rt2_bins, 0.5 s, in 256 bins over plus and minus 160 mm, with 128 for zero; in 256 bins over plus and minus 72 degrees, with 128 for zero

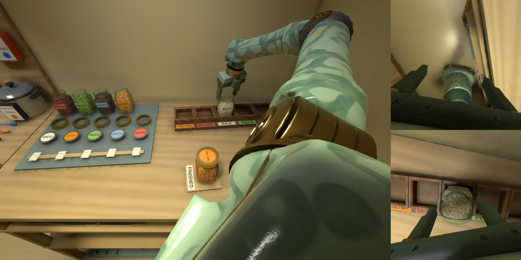R 308 -722 141, 16 -11 -98, -57 -82 0, 79. L 570 149 186, -3 0 -100, 0 -100 0, 110. Base. Head -59 45. Camera 88 -71 580, 36 -61 -70, -86 -51 0

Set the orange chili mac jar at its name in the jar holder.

0 143 125 152 128 128 127 73 128 128 128 128 128 128 0 128 128 128 128 128
